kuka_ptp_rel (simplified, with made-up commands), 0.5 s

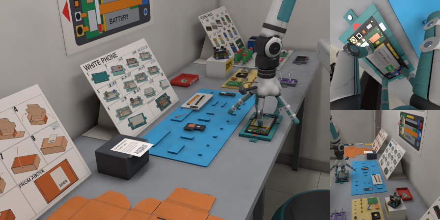R joints -27 25 135 0 20 137, 381 166 37, 0 -1 -100, -33 -94 1, 88, tips 0 -52 147, 113 -37 129, 30 42 146, -31 42 146, -113 -37 129. Torso joints 705. Base. Camera 519 1361 576, 16 -90 -39, -99 -15 -6

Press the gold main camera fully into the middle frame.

PTP_REL {A1 -1.83, A2 -0.32, A3 -1.27, A4 0.04, A5 1.60, A6 1.79}
GRIP(72.2)
SET_thumb({thumb_x 0.0, thumb_y 9.9, thumb_z 0.2})
SET_middle({middle_x -4.5, middle_y -6.6, middle_z -0.1})
SET_ring({ring_x 5.0, ring_y -6.4, ring_z 0.1})
